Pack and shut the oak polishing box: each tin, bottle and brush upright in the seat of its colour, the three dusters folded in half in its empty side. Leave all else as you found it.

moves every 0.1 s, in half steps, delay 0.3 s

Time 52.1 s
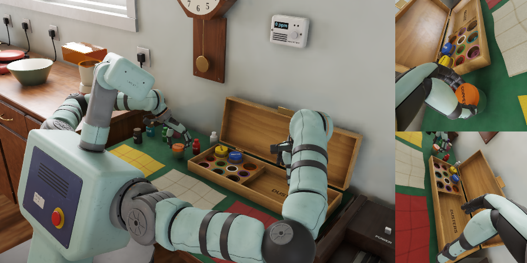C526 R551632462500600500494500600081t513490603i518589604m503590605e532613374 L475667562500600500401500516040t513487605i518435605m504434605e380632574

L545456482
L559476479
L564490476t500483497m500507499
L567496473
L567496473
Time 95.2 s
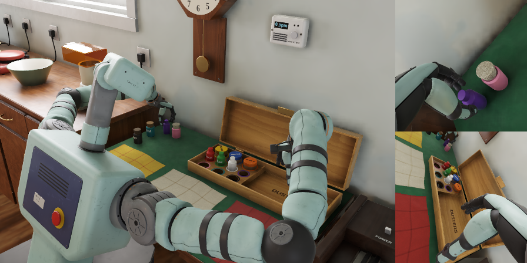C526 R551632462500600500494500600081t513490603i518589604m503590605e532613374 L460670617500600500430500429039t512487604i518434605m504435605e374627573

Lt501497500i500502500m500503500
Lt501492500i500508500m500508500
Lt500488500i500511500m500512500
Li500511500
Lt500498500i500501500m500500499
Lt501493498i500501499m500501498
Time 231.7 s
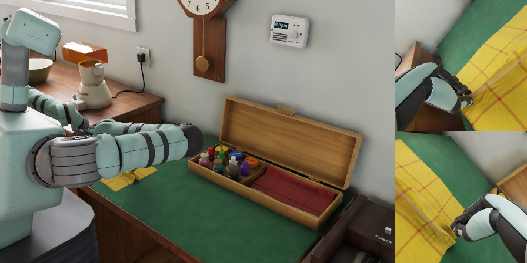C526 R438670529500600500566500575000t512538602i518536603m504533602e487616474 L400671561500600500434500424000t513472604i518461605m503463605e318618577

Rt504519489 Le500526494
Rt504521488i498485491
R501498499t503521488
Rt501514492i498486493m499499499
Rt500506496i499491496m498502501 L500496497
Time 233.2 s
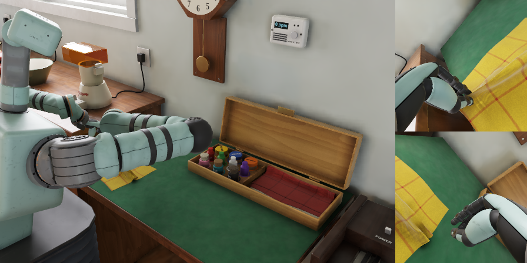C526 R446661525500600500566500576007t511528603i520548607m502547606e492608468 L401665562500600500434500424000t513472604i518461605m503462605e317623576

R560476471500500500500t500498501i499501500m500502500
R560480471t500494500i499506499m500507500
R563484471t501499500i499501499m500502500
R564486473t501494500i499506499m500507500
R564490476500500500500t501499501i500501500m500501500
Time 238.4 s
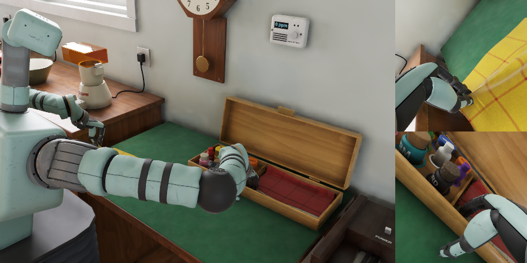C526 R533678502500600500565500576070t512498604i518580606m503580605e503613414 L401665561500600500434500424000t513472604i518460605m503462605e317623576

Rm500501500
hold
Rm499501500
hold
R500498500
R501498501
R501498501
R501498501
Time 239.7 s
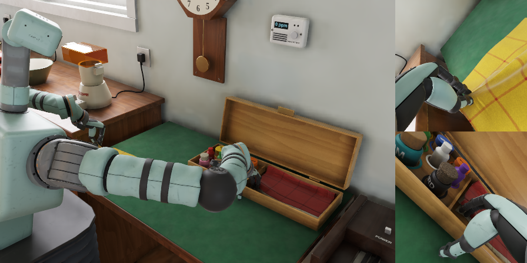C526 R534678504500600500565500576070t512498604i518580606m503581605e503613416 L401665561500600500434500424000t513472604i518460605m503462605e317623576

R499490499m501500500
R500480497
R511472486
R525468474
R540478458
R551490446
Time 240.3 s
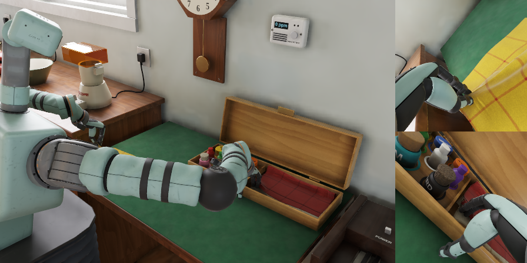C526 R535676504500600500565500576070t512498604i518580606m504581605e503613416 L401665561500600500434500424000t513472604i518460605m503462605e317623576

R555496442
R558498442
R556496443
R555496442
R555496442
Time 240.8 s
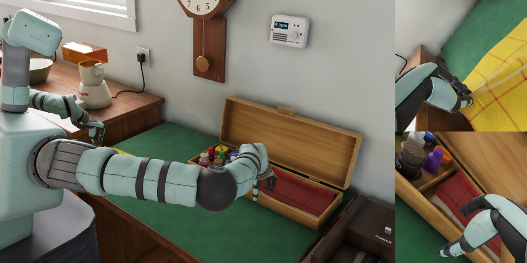C526 R546672493500600500565500576070t512498604i518580606m504581605e502609409 L401665561500600500434500424000t513472604i518460605m503462605e317623576

R555498442
R555496445
R552498445
R545508452
R534516464
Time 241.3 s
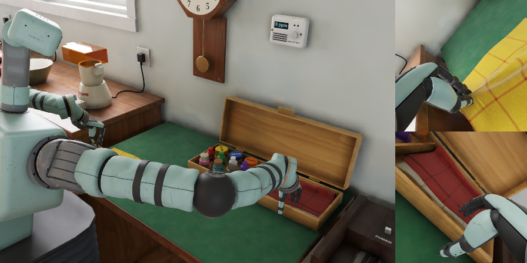C526 R563672477500600500565500576070t512498604i518580606m504581605e501609406 L401665561500600500434500424000t513472604i518460605m503462605e317623576

R518518481
R504516493
R496508499
hold
hold
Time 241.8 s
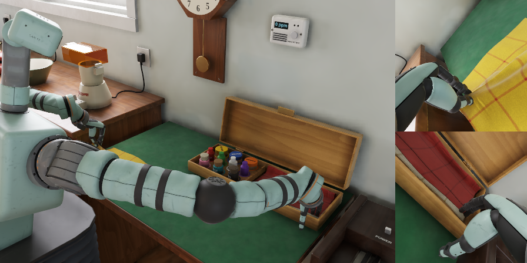C526 R574676467499600500565500576070t512498604i518580606m504581605e501615408 L401665561500600500434500424000t513472604i518460605m503462605e317623576

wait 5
R497496500
hold
hold
R496488502500502500500m499499500
R494480503500506500500t500502500i500498500m499497500
R492466503500510500500t500508501i500495501
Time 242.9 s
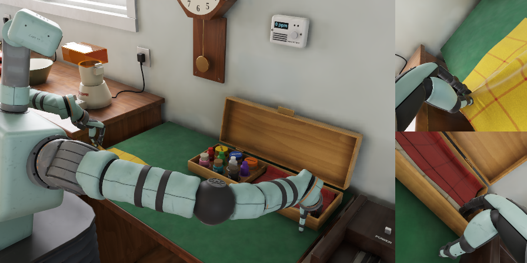C526 R574677467500600500565500576070t512498604i518580606m504581605e501615408 L401665561500600500434500424000t513472604i518460605m503462605e317623576

R489454506500514500500t500502500i500499500m500498500e501466493
R486456515500520500500t500504500i500498500m500498500e501464499
R485466519503526503500t501513500i499492500m500495500
R486476520506530503500t500502500i500498500m500496500
R488488519507532504500t500504500i500498500
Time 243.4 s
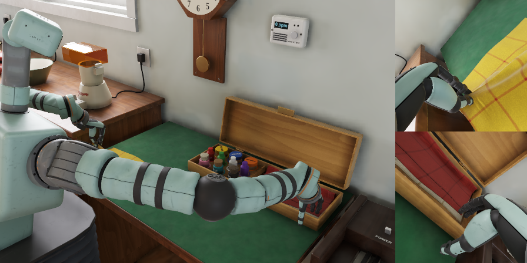C526 R573671468500600500570500571063t513502605i518577606m503579605e501610406 L401665561500600500434500424000t513472604i518460605m503462605e317623576

R486492520506534505500t500513498i500492499m500493499
R485492522506534505500t500501499i500498499m500496500
R484492523507534504500i500498499m500497500
R484492523507532504500t500496500i500499500m500498500
R484494520507532504500i500498500m500498500
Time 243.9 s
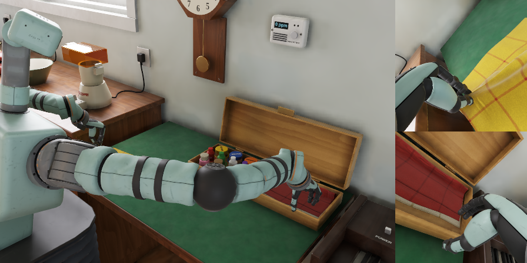C526 R569666473497600505587500549051t513510605i518572606m503573605e501605406 L401665561500600500434500424000t513472604i518460605m503462605e317623576

R485494519507534504500t500502500i500497500m500498500
R486494520507534507500t500504500i500498500
R486496520507532507500t501513499i500492500m500496500
R485498522507532504500t500503500i500497500
R482498525508534500500t500507500i500495500
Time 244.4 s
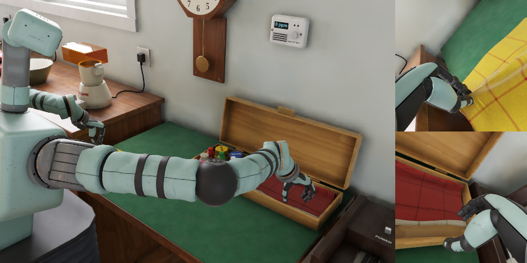C526 R566665479495599512598502519045t513511604i518568605m503569605e502604409 L401665561500600500434500424000t513472604i518460605m503462605e317623576

R481500529508534500500t499498500i500499500
R482502527508532500500t500501500i500498500
R482506525508532500500t501511497i500492498m500495499
R484506523508534500500t500501500i500498500m500496500e504506534
R486506520508532500500m500496501
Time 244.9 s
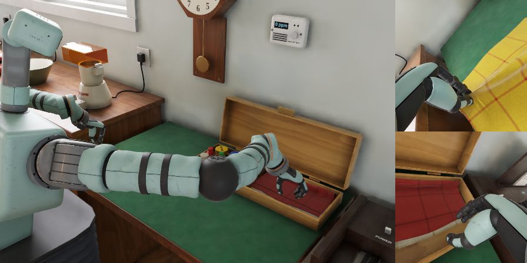C526 R562666486497598521599505488032t513519604i518562605m503565605e503606415 L401665561500600500434500424000t513472604i518460605m503462605e317623576

R488510516508530500500t500501500i500499500m500499500
R489522512506522500500t501511498i500492499m500497499
R492536509503514500500t500501500i500499500m500499500
R496532504501508499500t499495502i500503501
R497518500501504499500t499492502
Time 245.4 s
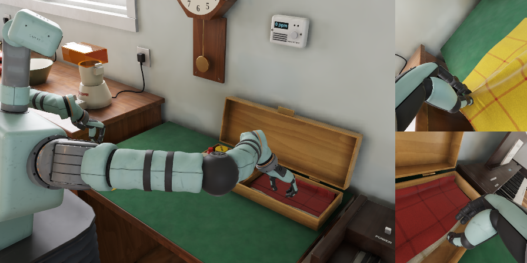C526 R558668493505596529591507459027t513521604i518559605m503561605e504608423 L401665561500600500434500424000t513472604i518460605m503462605e317623576

R497506497500502500500
Rt500498500
hold
hold
R500500500
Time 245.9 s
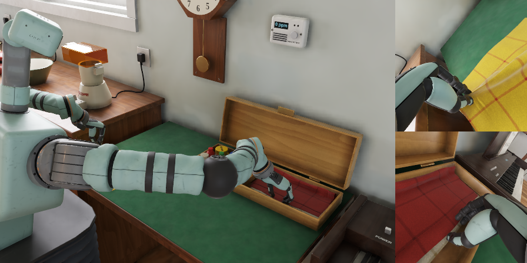C526 R558675494507595529588508453027t513520605i518559605m503560605e504612426 L401665561500600500434500424000t513472604i518460605m503462605e317623576

R500504500
R499504499
R499502499
hold
hold
hold
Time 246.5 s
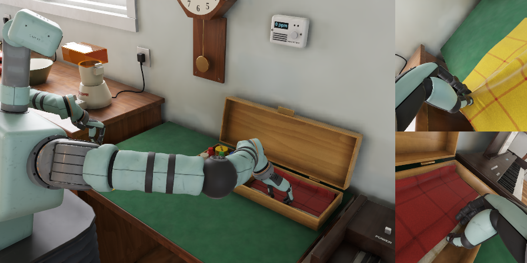C526 R558677494507595529588508453028t513519605i518559605m503560605e504612426 L401665561500600500434500424000t513472604i518460605m503462605e317623576

R501500501501498501500
R502500504501494501500
R503498506500492500500
R504498507501490499500m500502501
R506498505501490499500
R506498505500490500500m500503502
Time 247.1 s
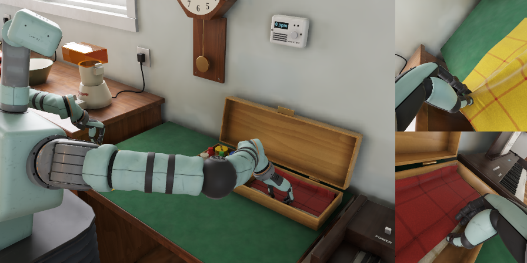C526 R558677495506595530589508455027t513519605i518559605m503558604e504613426 L401665561500600500434500424000t513472604i518460605m503462605e317623576

R504498507500490500500
R504498507500490500500
R506498505501490501500
R504500507501490501500m500503501
R503500506500492500500
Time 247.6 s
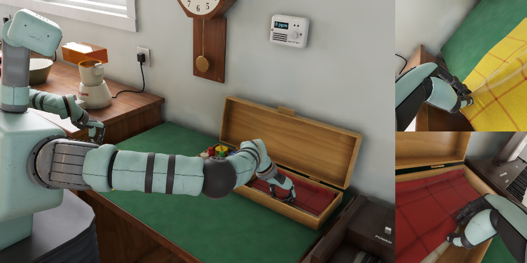C526 R560677497504595530593508463027t513519604i518559605m503559605e504613427 L401665561500600500434500424000t513472604i518460605m503462605e317623576

R502500504500494500500
Rm500504501
hold
R499498499
hold
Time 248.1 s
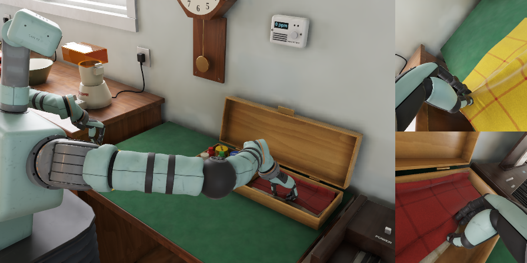C526 R561677498502595530595508470027t513519604i518559605m503559605e504614427 L401665561500600500434500424000t514472604i518460605m503462605e317623576

hold
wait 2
R500500497501488499500t500501500i500499500m500501500
R503500497503474500500t501508499i500495499m500498500
R506500497501468501500t502518495i500488497m500494498
R507498498500468500500t502520493i500487496m500493498
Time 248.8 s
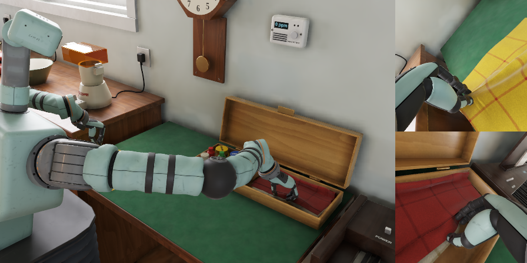C526 R561677498501595530596508471028t513519604i518559605m504560605e504614427 L401665561500600500434500424000t514472604i518460605m503462605e317623576

R507498501501468499500t499498501i500501501m500500501
R507496501501468499500t499494503i500502502m500498501
R508496500500470500500m500499502
R507496501500470500500t499499502i500498501m500497501
R507496504501468499500i500497501m500497501
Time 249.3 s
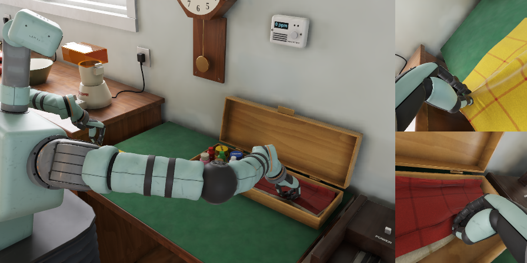C526 R563677498493595530600508500007t514533602i518550604m504554604e504614423 L401665561500600500434500424000t514471604i518460605m503462605e317623576

R507498504501468499500t500508498i500495499m500498500
R504498501501468496500t502521492i499487495m500493498
R503498500501468496500t501500500i500501500m500499501
R503496503501470496500t500495502m500501501
R503498503503470494500i501504501
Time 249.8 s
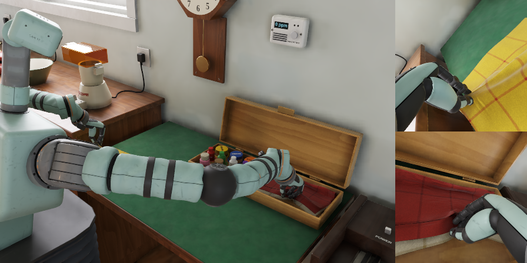C526 R565677499485595527595507529004t513532604i518548605m504549605e504616424 L401665561500600500434500424000t514471604i518460605m503462605e317623576

R501498501503468494500
R501498501501468496500m500502501
R501498501501468496500t500499500
R500498500503470497500
R499498499503482497500
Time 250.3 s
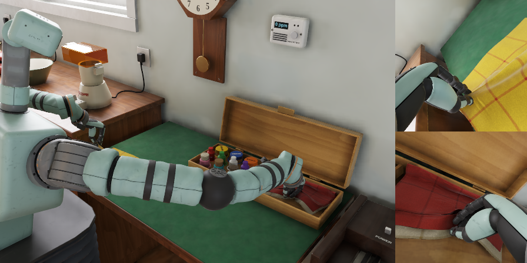C526 R567677500481595524583502556006t513530605i518549605m504548605e503620425 L401665561500600500434500424000t514471604i518460605m503462605e317623576

Rm499502501
Rm499503501
hold
Rm500503501
hold
R497498500497500500500
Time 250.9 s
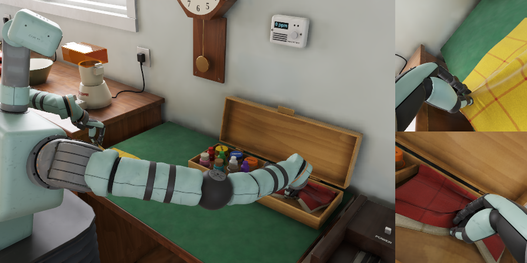C526 R567677500480595522572499569007t513530605i518549605m503549605e502623430 L401665561500600500434500424000t514471604i518460605m503462605e317623576

R497500500
R496500499499498501500
R496498496
R493500493497500503500
R491500492496500504500
R488500489496500504500
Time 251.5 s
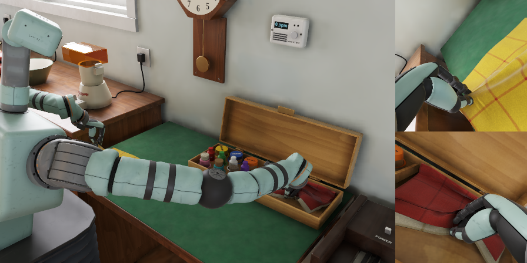C526 R567677500479596521572501570007t513530605i518549605m503549605e502623431 L401665561500600500434500424000t514471604i518460605m503462605e317623576

R487500488495500506500m500501501
R488500486495500506500
R488500486495500506500
R487498485493500507500e503490500
R485498486493500507500m500500501e501488501
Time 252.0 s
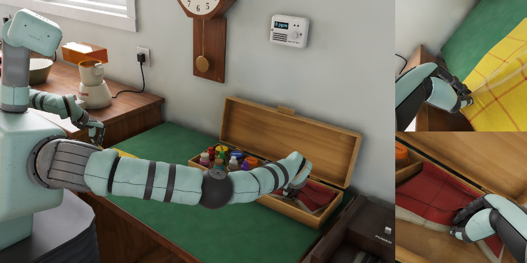C526 R565677498475595517571506570008t513530604i518549605m503550605e502622429 L401665561500600500434500424000t514471604i518460605m503462605e317623576

R488500486493502507500
R487498488495500506500
R487498488495500506500
R487500488495500506500
R490498488495500506500
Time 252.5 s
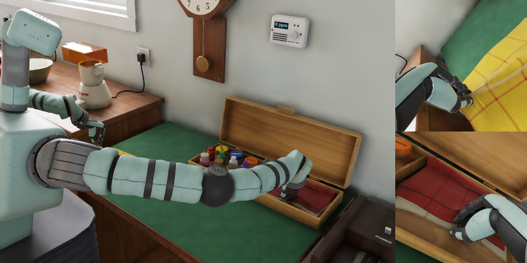C526 R562677494470595512571514569007t513530604i518549605m504549605e503620427 L401665561500600500434500424000t514471604i518460605m503462605e317623576

R491498489496500504500
hold
hold
Rm500502501
hold
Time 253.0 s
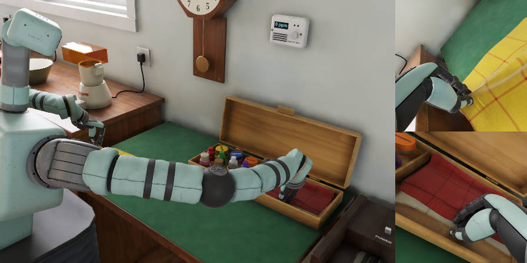C526 R560677492466594508571520568007t513530604i518549605m504549605e503619426 L401665561500600500434500424000t514471604i518460605m503462605e317623576

R496498499
R496492499
R497482500499498499500t500498500i500501500m499504500
R499464501498498496500m500503500
R496450502498498493500t500497500i500503500m500502499
R475442501500494489500t500497500i500503500
R453440500498492484500t500497500i500503500m500501499
R433450498498494484500t500496500i500504500m500503500
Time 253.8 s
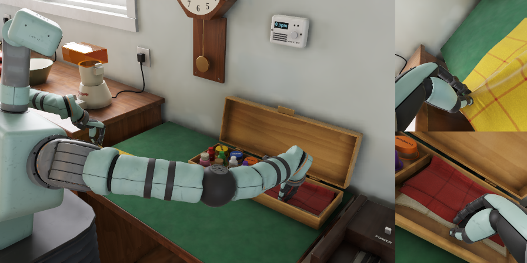C526 R560673492467594507570519569010t513529604i518550605m503552606e503617424 L401665561500600500434500424000t514471604i518460605m503462605e317623576

R418464497500494486500
R412474500500492489500t500496500i500504500m500504500
R412476505498494490500
R413480511498494490500t500497500i500503500m500503500
R413486517500494492500t500497500
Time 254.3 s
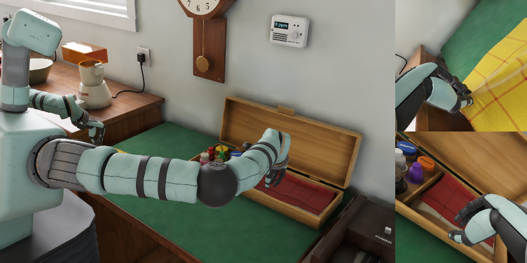C526 R547661491480598504568511572018t513524604i518555605m503555605e502606409 L401665561500600500434500424000t514471604i518460605m503462605e317623576

R414492524500496494500t500497500i500503500m500503500
R416496528498498496500
R419498531t500498500i500503500m500503500
R419498533499500499500t500497500
R419498533500500497500m500502500
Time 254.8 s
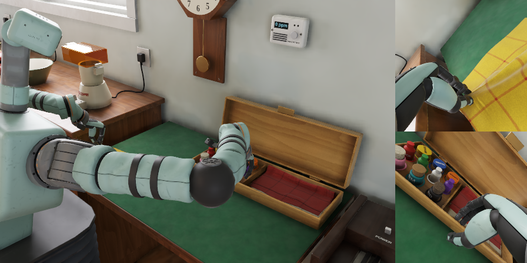C526 R524657495490599503565505575026t512520604i518558605m503559605e500600403 L401665561500600500434500424000t514471604i518460605m503462605e317623576

R419498533500500497500t500497500i500502500m500502500e512512542
R420500532e511512552
R420500532499500499500i500502500m500502500
R419498533500500497500
R420500532500500497500t500498500i500502500m500502500
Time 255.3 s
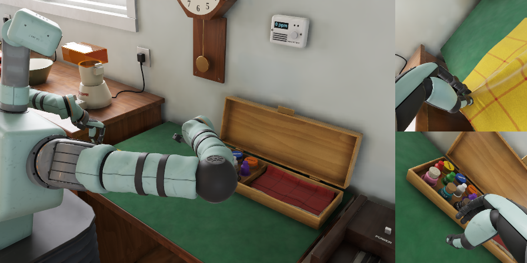C526 R502657503493600502566503575033t512517604i518562605m503562605e503603411 L401665561500600500434500424000t514471604i518460605m503462605e317623576

R420500532
R419500533499500499500t501498500i500502500m500502500
R419500533
R420500532500498497500t500498500i500502500
R420498532498498496500t500498500m500501500
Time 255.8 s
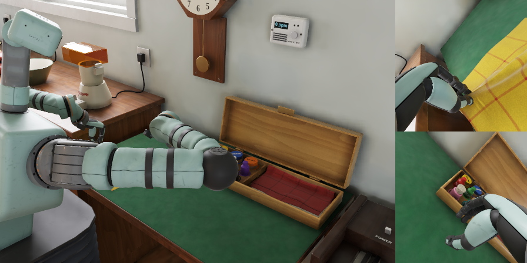C526 R481658512495600501566502575037t512515604i518564605m503565605e504608428 L401665561500600500435500424000t514471604i518460605m503462605e317623576

R420498532t500497500i500502500m500502500
R420504529500500497500t500498500
R422512528500500497500
R424526525
R430536519
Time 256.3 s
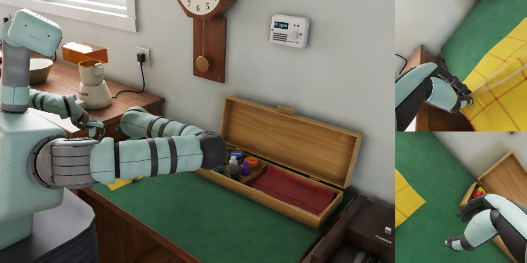C526 R459658521498600500565501576042t513512604i518566605m503566605e500610453 L401665561500600500435500424000t514471604i518460605m503462605e317623576

R445538511
R461532507
R475522501
R484514499
hold
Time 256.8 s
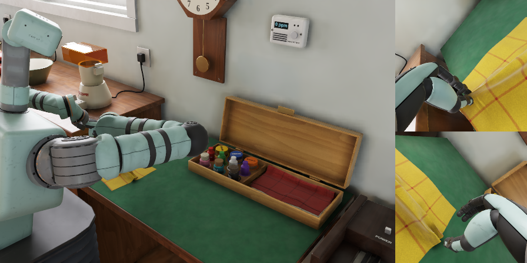C526 R440666527500600500566500576044t513511604i518567605m503568605e489614472 L401665562500600500434500424000t514471604i518460605m503462605e317623576

hold
hold
hold
hold
R501498496
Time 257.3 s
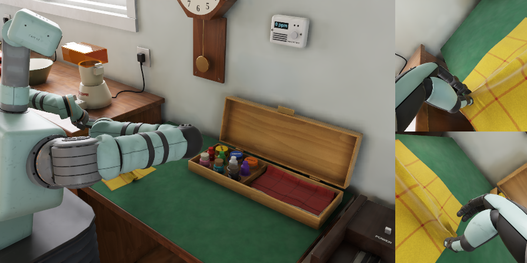C526 R436670528499600500565501576044t513511604i518567605m503568605e486617475 L401665562500600500434500424000t514471604i518460605m503462605e317623576

R503498494
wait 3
R499500499m500499500
R500504500t500502500i500498500m500497500
R501510499t500508499i499495500
R501514499t500502500i500498500
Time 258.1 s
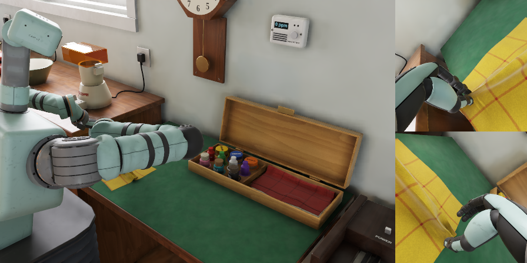C526 R436670528499600500565501576044t513511604i518567605m503568605e486617475 L401665562500600500434500424000t514471604i518460605m503462605e317623576

R501516499t500504500i500498500m500498500
R501516499501500499500t501512498i500492499m500495499
R501516499t500501500i500499500m500499500
R501516499t501510498i500493499m500496499
R500512497t499495501i500502501m500500501
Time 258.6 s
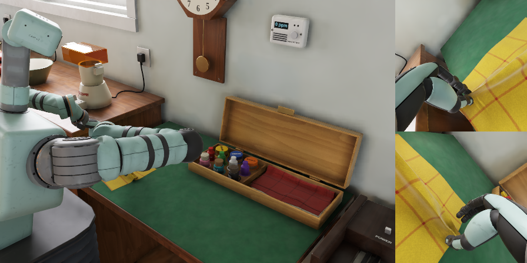C526 R436674528499600500565501576037t513515604i518564605m503565605e486620474 L401665562500600500434500424000t514471604i518460605m503462605e317623576

R499506499
hold
R498498496
Rt500499500
hold
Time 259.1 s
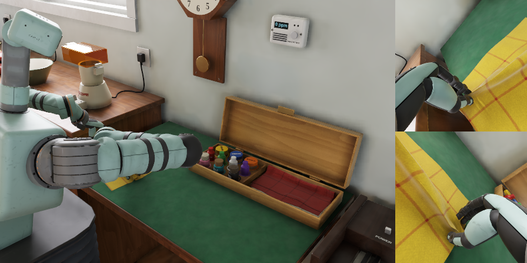C526 R437678528500600500565500576029t513520604i518561605m503562605e485623474 L401665561500600500434500424000t514471604i518460605m503462605e317623576

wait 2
R501498499
hold
R500498497
hold
R499498499t500503500i500497500m500496500
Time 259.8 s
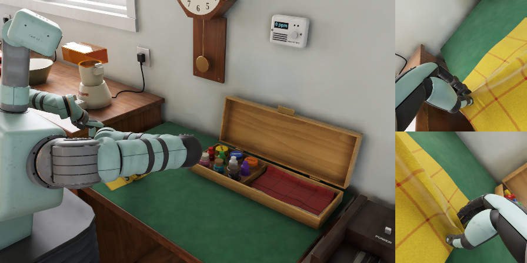C526 R437679528500600500565500576032t512517604i518562606m503562606e485623474 L401665562500600500434500424000t514471604i518460605m503462605e317623576

Rt500508500i500491500m500491500
R500498497i500492500m500493500
Rt501513497i500491498m500495498
Rt503524491i499484494m500491496
Rt504531486i499480491m501488495
Rt503523488i499485493
Rt502520490i499486494
